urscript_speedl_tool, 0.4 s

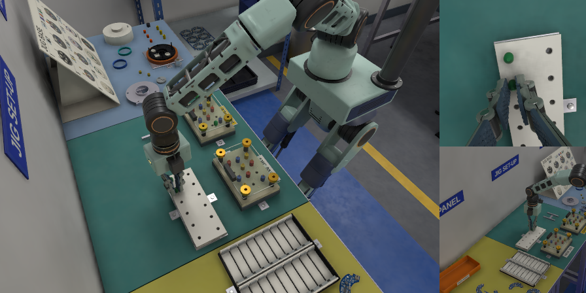R -122 715 452, 0 100 0, 83 0 56, 12. Base. Camera 756, 0 77 64, 100 0 0

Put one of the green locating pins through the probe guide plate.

speedl(in_tool([0.000, 0.000, -0.040, 0.00, 0.00, 0.00]), a=5)
rq_move(255)
set_base([0.000, 0.000, 0.000])
